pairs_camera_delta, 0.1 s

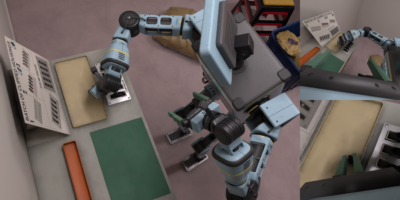R -281 -53 1657, -52 9 85, 56 -71 43, 18. L 120 17 1194, -61 -37 70, 75 -56 35, 110. Base. Camera 1515, 13 -43 -89

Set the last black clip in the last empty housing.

R: position x=+0 y=-1 z=-2 grip=-7 | L: position x=+0 y=+0 z=+0 | base forward=+0 left=+0 turn_left=+0.0
